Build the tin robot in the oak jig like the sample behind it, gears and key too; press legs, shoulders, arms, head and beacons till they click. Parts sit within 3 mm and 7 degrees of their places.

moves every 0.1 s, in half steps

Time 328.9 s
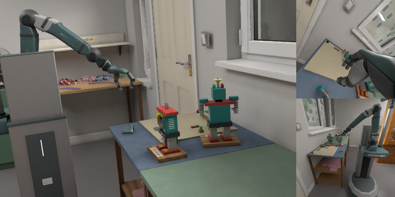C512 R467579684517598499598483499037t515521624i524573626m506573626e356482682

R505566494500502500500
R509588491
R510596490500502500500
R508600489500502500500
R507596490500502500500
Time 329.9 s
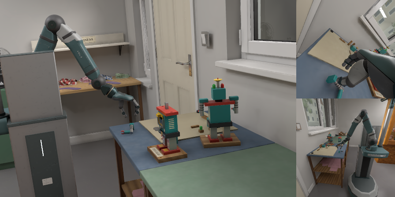C512 R470614680517598498598483497037t515521624i524573626m506573626e387491680

hold
R500504500500500500500
R500524500
R500544500498500499500
R503552500
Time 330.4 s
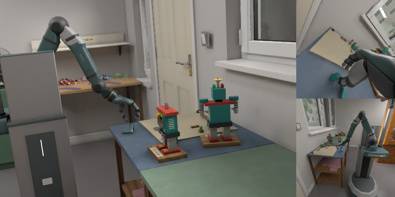C512 R470620680518598498598482497037t515521624i524573626m506573626e391494680

R501550498
R498542499
R498530499
R500516500
hold
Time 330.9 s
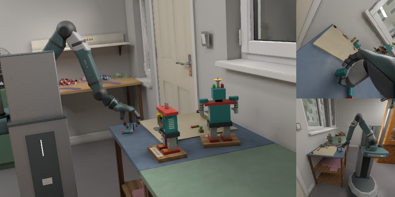C512 R470629680518598498598482497037t515521624i524573626m506573626e400500679

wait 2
Rt500506500i500494500m500494500
hold
Ri500494500m500494500
Rt500505500i500494500m500494500
Rt500504500i500494500m500494500
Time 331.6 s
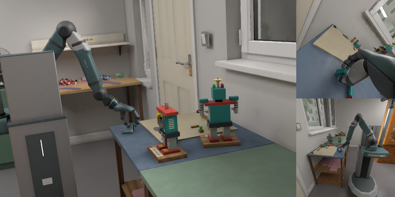C512 R470629680518598498598482497024t515527624i524565626m506566626e400500679

Rt500504500i500494500m500494500
Rt500499500i500498500
Rt500506498i499497498m500497498
Rt501513496i499495498m500495497
Rt502518495i499493498m500494497
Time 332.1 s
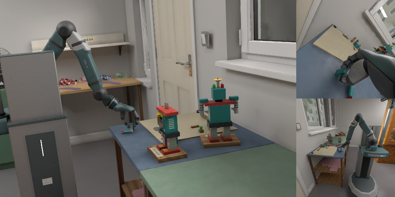C512 R470629680518598498598482497018t515528624i524562625m506562625e400500679

R499486504i499493498m500494497
R499464509501500498500i499492498m500493497
R492452529505498496500
R484454560511496495500
R479458584515492493500
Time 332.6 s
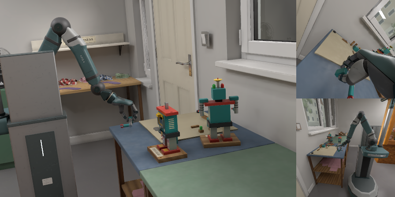C512 R468620687520598502598480498017t515529624i524561626m507562625e392494682

R477460594516492492500
R477462594517492493500
R477464597518492496500
R477464597520490497500
R477464597520490497500
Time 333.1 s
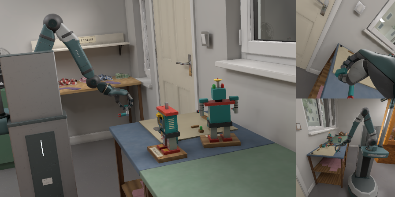C512 R462609712525595520597474502017t515529624i524561626m507562625e382489689

R476464598520490497500
R475464600521490498500
R476462598521490498500
R476462598520490500500
R479464598522490501500
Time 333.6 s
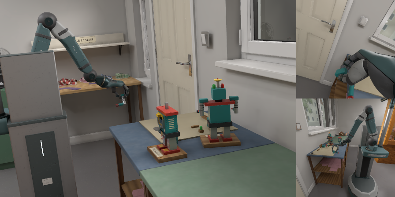C512 R456599738524589539596472506017t515529624i524561626m507562625e374487694

R477466597522490501500
R477464597520490502500
R476462598520490502500
R477464597522490504500
R477464597521490505500
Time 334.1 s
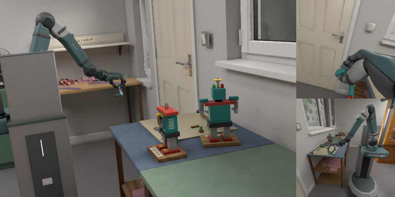C512 R450589765518580557596473509017t515529624i524561626m507562625e371487698

R477464597521492505500
R475464596523492506500
R478464595521492508500
R477464597520492507500
R477466597520492507500
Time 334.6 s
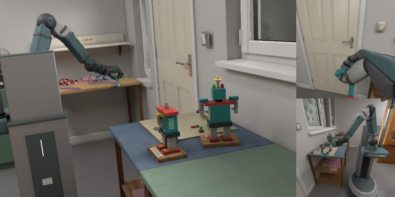C512 R444579791508568572597477511017t515529624i524561626m507562625e370488704

R475466596520492510500
R477464594520494510500
R477464594520494510500
R478464595520494510500
R478466595519494511500
